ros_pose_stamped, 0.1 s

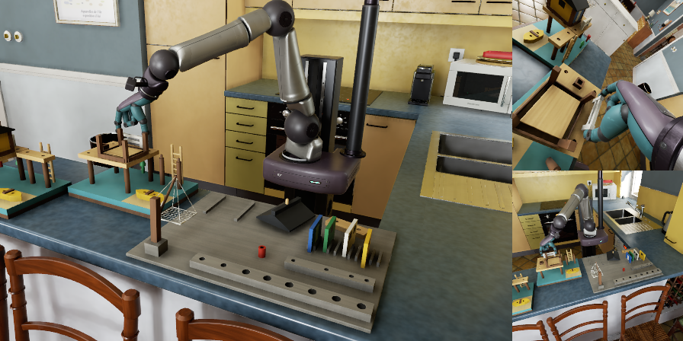R 429 -385 150, -1 0 -100, -1 -100 0, 51, tips 15 3 124, 15 93 126, 6 45 64, -10 42 57, -22 41 52. Base. Camera 1315 393 496, -85 -37 -36, -41 91 3
pose: {position: {x: 0.4287, y: -0.3849, z: 0.1499}, orientation: {x: 1.000, y: -0.007, z: -0.005, w: 0.001}}
gripper: {position: 0.0512}
thumb: {thumb_x: 0.0149, thumb_y: 0.0027, thumb_z: 0.1243}
index: {index_x: 0.0149, index_y: 0.0931, index_z: 0.1257}
middle: {middle_x: 0.0063, middle_y: 0.0447, middle_z: 0.0645}
ring: {ring_x: -0.0097, ring_y: 0.0419, ring_z: 0.0574}
little: {little_x: -0.0218, little_y: 0.0412, little_z: 0.0523}
base: {forward: 0.0000, left: 0.0000, turn_left: 0.000}

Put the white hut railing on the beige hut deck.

pose: {position: {x: 0.4287, y: -0.3845, z: 0.1501}, orientation: {x: 1.000, y: -0.007, z: -0.005, w: 0.000}}
gripper: {position: 0.0362}
thumb: {thumb_x: 0.0159, thumb_y: 0.0086, thumb_z: 0.1242}
index: {index_x: 0.0148, index_y: 0.0871, index_z: 0.1257}
middle: {middle_x: 0.0063, middle_y: 0.0448, middle_z: 0.0645}
ring: {ring_x: -0.0098, ring_y: 0.0421, ring_z: 0.0572}
little: {little_x: -0.0211, little_y: 0.0404, little_z: 0.0529}
base: {forward: -0.0002, left: 0.0000, turn_left: 0.000}
